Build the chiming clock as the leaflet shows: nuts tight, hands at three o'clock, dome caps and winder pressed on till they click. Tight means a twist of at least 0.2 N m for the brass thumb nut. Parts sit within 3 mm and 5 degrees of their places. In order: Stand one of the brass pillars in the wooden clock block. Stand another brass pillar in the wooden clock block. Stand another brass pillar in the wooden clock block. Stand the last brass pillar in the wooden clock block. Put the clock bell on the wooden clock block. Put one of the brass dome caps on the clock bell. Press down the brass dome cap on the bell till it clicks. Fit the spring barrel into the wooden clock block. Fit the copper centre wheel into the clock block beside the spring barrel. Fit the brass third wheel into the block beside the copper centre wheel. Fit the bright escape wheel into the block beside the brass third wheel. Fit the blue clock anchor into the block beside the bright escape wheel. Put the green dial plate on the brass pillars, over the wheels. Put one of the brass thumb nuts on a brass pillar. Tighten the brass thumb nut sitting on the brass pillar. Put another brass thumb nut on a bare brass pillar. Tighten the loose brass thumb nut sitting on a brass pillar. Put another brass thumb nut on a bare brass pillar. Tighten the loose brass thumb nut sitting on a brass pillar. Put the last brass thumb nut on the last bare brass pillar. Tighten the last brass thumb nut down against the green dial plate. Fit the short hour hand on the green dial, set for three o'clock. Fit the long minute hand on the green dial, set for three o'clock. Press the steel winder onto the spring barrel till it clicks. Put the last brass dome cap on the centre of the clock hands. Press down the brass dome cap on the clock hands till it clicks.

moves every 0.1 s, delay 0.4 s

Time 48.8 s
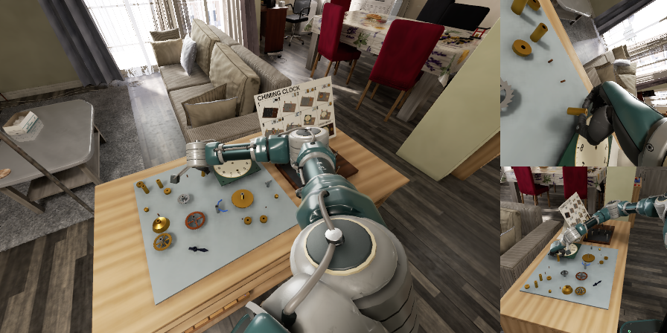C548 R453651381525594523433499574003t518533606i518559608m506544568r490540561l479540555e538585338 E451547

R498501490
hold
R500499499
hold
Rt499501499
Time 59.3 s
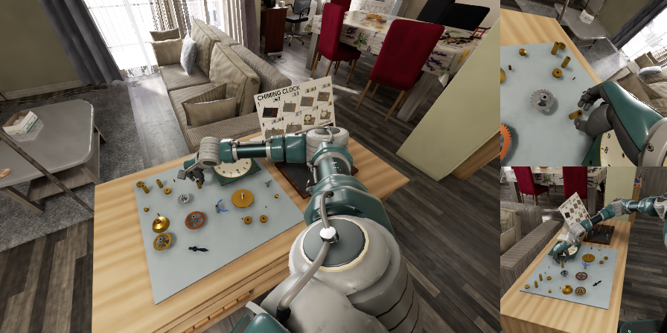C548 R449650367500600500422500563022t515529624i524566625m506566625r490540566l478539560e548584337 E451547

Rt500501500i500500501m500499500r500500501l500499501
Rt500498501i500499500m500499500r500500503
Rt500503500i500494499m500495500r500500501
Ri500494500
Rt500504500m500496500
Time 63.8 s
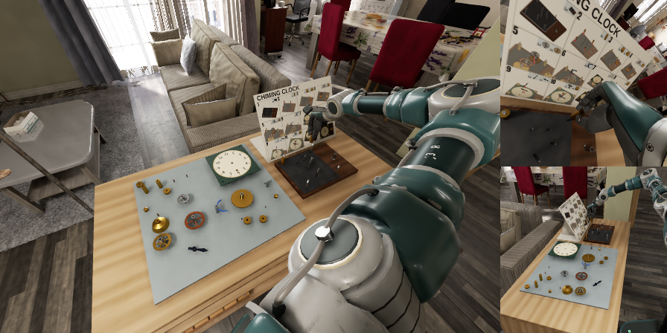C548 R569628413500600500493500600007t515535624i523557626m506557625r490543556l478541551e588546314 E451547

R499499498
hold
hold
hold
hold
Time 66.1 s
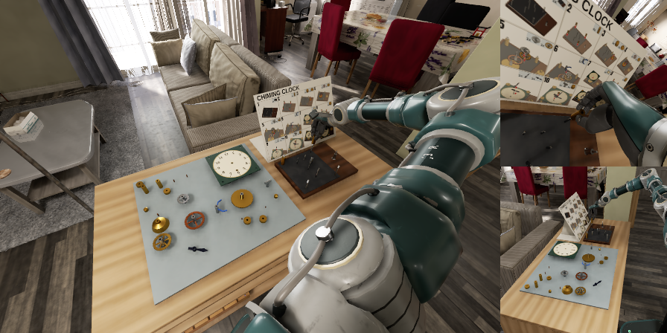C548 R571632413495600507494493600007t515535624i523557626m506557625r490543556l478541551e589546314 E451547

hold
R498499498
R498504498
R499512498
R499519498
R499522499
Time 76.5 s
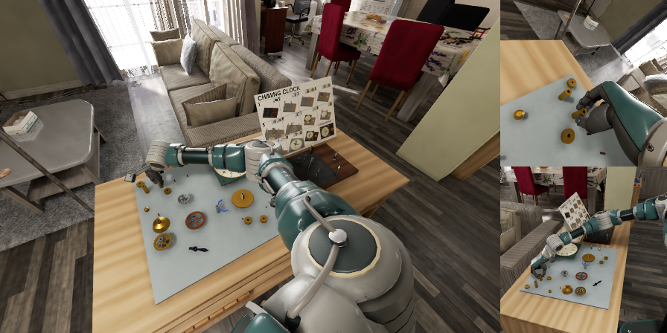C548 R410653368500600500421500561009t515533625i524557626m506558625r490540566l479539560e510593335 E451547

Rm500498499r500500497l501500497
Rr500500497l501501498
Rt502507498l501501498
R501493498t502508498i499495498r500500497l500501498
R502481498r500501498l500500498
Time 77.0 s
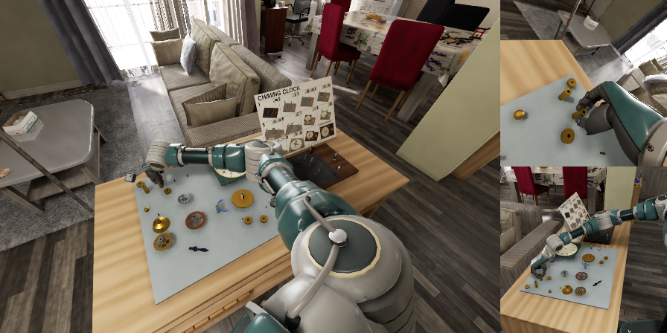C548 R410653368500600500421500561008t515534624i524556626m506557625r490540564l478539557e510593335 E451547

R511472499500501500500r500501498l500501498
R525470499500503500500m500497498r500501498
R539472498500505500500t501508498i499494498e538486510
R547475497500506500500t502509497m500496498r500501498l500500499e545484509
R551479496500507500500
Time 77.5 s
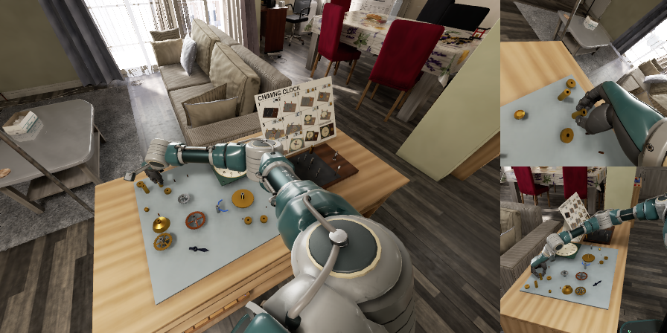C548 R410652368500600500421500561007t515534624i524556626m506557625r490540560l479540554e511592335 E451547

R553483496499507500500t502509498i498494498l500501499
R554488496499507499500m499497499r500501499
R556493497499507499500
R556497496500507499500
R557498497500507500500
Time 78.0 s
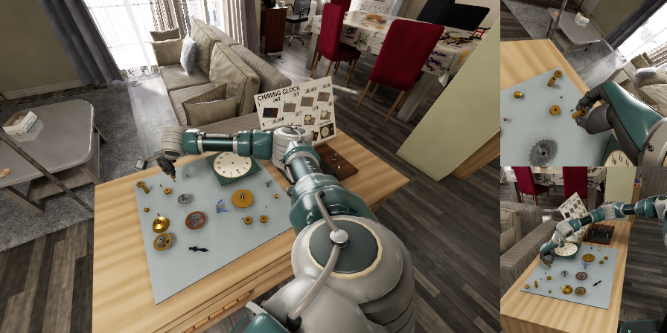C548 R429637367499600501427499568007t515534624i525556626m507557625r490542557l478541552e530585340 E451547

R556499496500507500500
R556499496499507500500
R556499496499507499500
R556498497499507499500
R556498496500507500500
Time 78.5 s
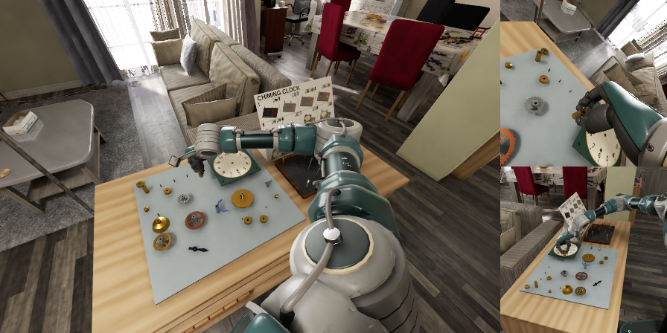C548 R457633366500600501436499577007t515534625i524556626m506557625r490543556l478542551e555577336 E451547

R556497496500508500500
R556496496500508500500
R556495497500507500500e527464470
R556496497500507499500e526465468
R556495497500507500500
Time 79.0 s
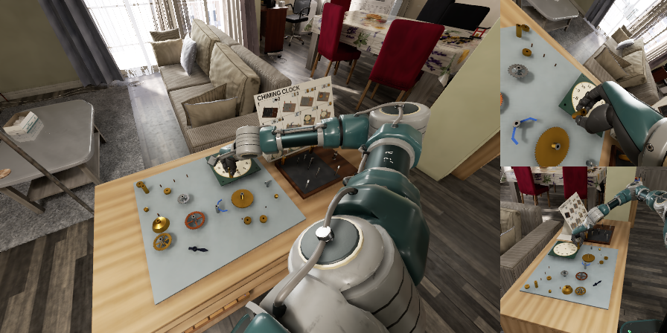C548 R483633365500600500445500583007t515534625i524556626m506557625r490543556l478542551e577561327 E451547

R556495496499507500500
R556495496499507500500
R556495496500507499500
R556494497500507499500
R554493497500507500500t501509497i498492497m500498499l500500499
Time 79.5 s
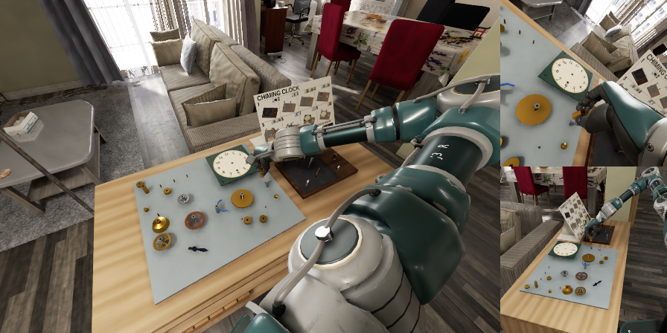C548 R514631363500600501457499590007t515534625i524556626m506557625r490543556l478542551e590542311 E451547

R552494497500507500500
R541500497500506499500
R526510498500504499500
R510514499
R503509500
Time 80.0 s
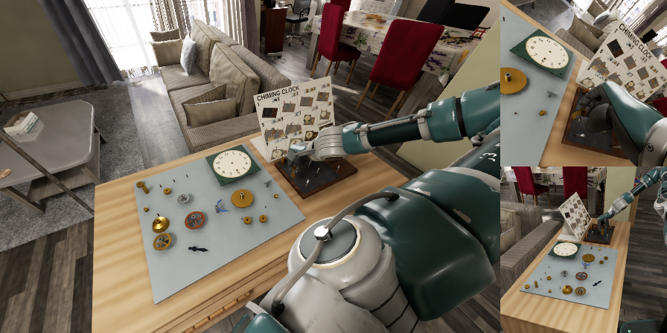C548 R540629362500600500467500595007t515534625i524556626m506557625r490543556l478542551e596527295 E451547

hold
hold
hold
R499500499
hold
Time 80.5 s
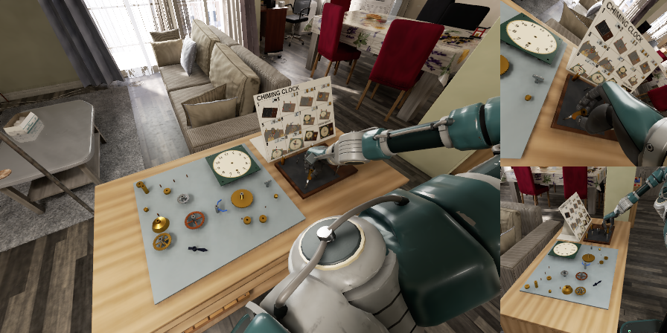C548 R555632361500600500474500597007t514534624i524555626m506557625r490543556l478542551e598527290 E451547

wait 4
R498500499
hold
hold
R499499500
hold
hold
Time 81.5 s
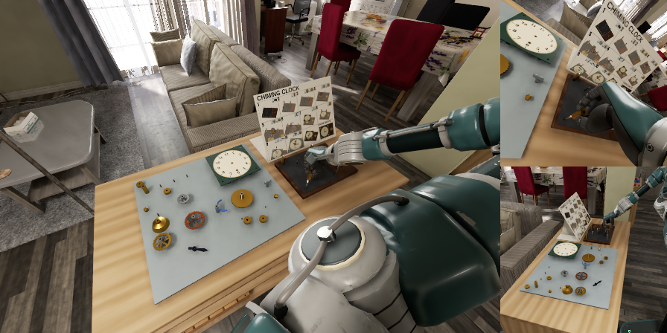C548 R555632361500600500474500597007t514534624i524555626m506557625r490543556l478542551e598527290 E451547

R500502499502500502500
R500505498503500504500
hold
R499502498501500501500
R498503499
R498506499
hold
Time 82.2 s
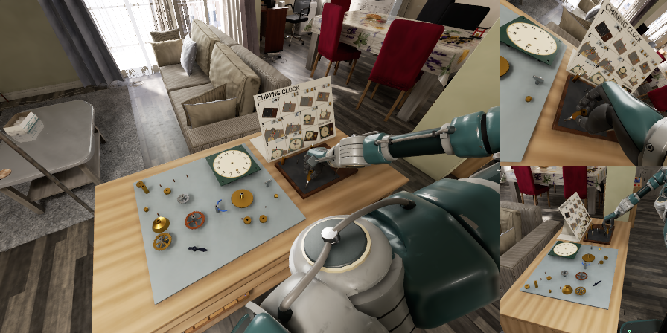C548 R555633361497600502474497597007t514534624i524555626m506557625r490543556l478542551e600530289 E451547

hold
hold
hold
R500508500
R500517500
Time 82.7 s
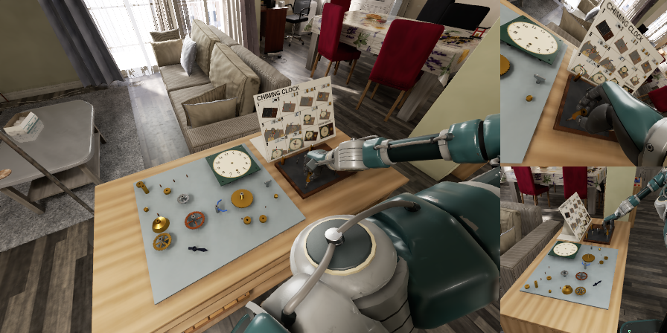C548 R554635361496600503474496597007t514534624i524555626m506557625r490543556l478542551e601533288 E451547

R499523500
R499523499
R499521499
R499519499
R498511499
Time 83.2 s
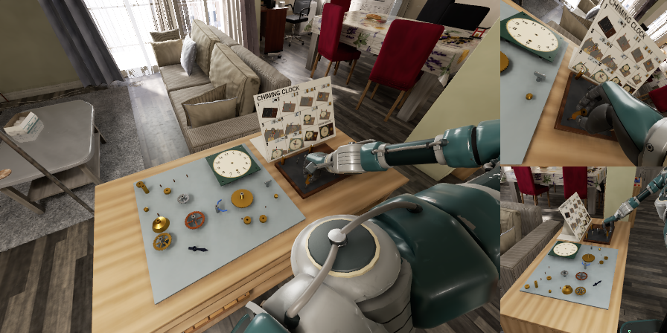C548 R555640361496600503474496597007t514534624i524555626m506557625r490543556l478542551e602536289 E451547

R499504499t503508498m500498500
hold
hold
Rt502506498i499495498m500499499
Rt500502500i500498500
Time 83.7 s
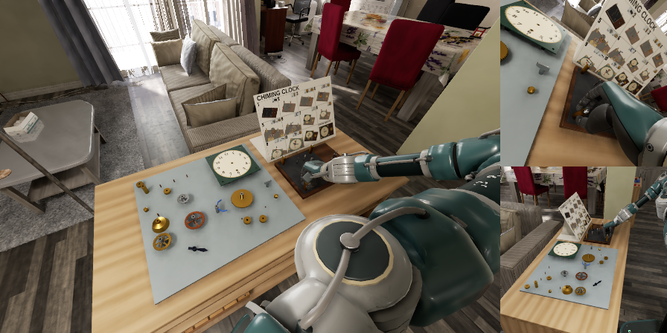C548 R554649361496600503474496597007t514534624i524555625m506557625r490543556l478542551e603546291 E451547

Rt500499500i500501500m500501500
Rt500499500i500501500m500502500
Rt500498499i500502499m500502500
Rt500498500i500502500m500503500
Rt500495500i500507500m500506500r500499501l500499501
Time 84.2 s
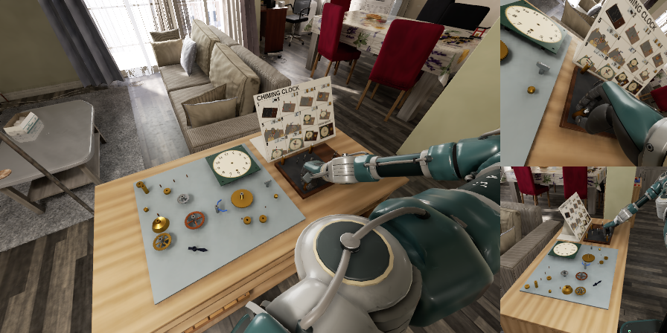C548 R555649361496600503474496597008t514533625i524556626m506557625r490543556l478542551e603546291 E451547

Ri500509500m500507500r500498504l501497503
Rt501497500r500499503l500499504
Rr500499507l501498504
Rl501499505
hold
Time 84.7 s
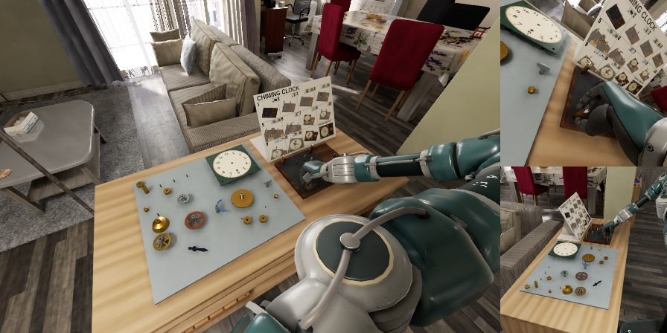C548 R554649361496600503474496597018t514529624i524561626m506563625r490542557l478541551e603546291 E451547

Rr500500502l500500503
hold
hold
R499488500
R497477500t500497500i500503500m500503500
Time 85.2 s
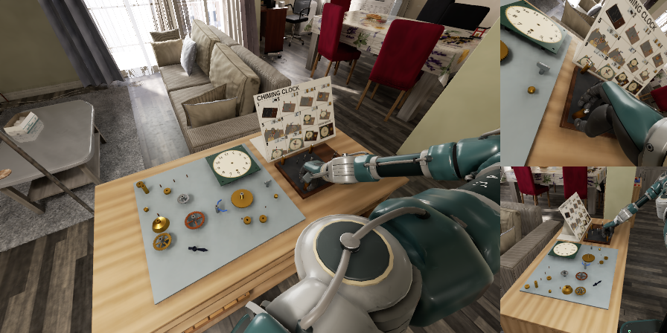C548 R555649361496600503474496597024t515527624i524567625m506566625r490540565l479539559e603546291 E451547

R486474499500498500500
R471480499500496500500
R456488500500494500500
R447495500500493500500
R444499499500493499500
R443500499500493499500
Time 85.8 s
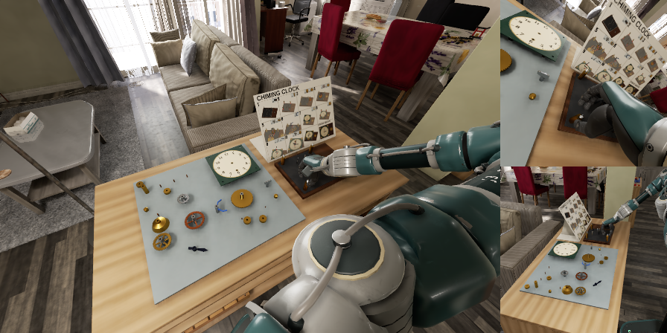C548 R551641361496600503473496596029t515525624i524569625m506569625r490540566l479539559e602540290 E451547

R443499499500493499500
R443499499500492500500
R444500499500492500500
R444500500500493500500
R444499500501493500500
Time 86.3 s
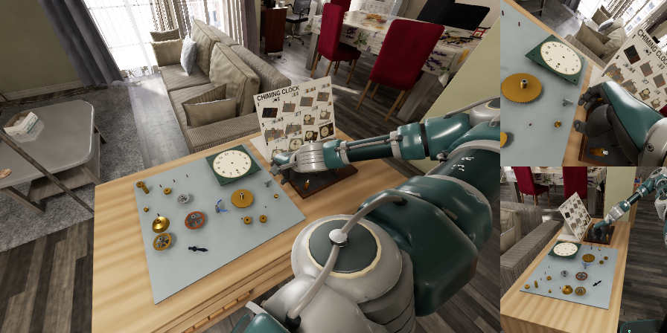C548 R525639361497600502461497592030t515524624i524570625m506569625r490540566l479539559e597544303 E451547

R444499499501492500500
R444499499500492499500
R444499499500493499500
R444499499500493500500
R445499498500493500500e459517523
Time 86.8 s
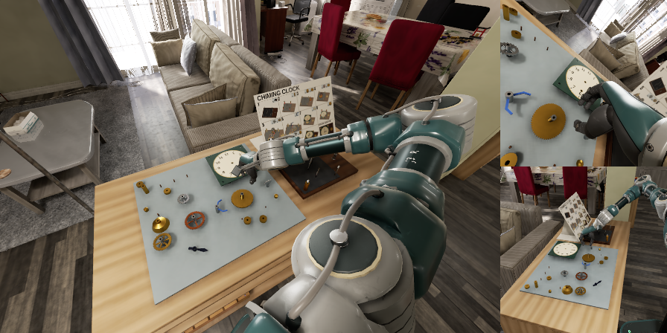C548 R496639361497600502450497586030t515524624i524570625m506569625r490540566l479539559e585555320 E451547

R445499498500492500500
R444499499501492500500
R445500499501493500500
R444499499500493500500
R445499498500493500500
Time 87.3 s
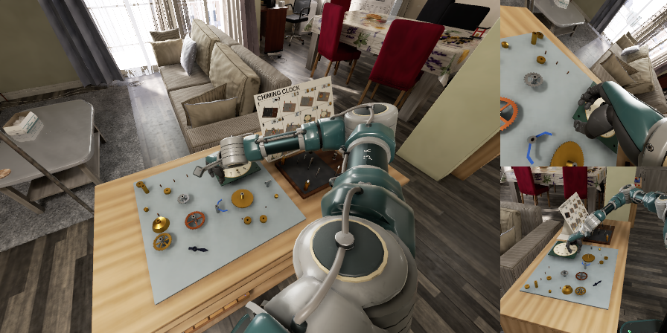C548 R471639361498600501440498580030t515524624i524570625m506569625r490540566l479539559e566566334 E451547

R445499498500492500500
R445498499501492500500e449504505
R444498499501493500500
R444499498500493500500
R445500498500493500500
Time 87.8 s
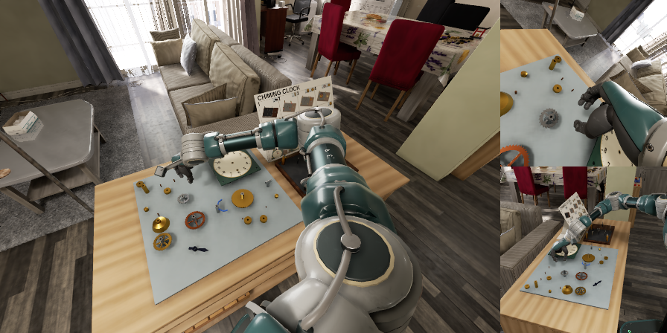C548 R440639361499600500429499570030t515524624i524570625m506569625r490540566l479539559e542573341 E451547

R446500499500493500500
R450501499501493500500
R463507498501495500500
R479512498501497501500
R493511499500499501500
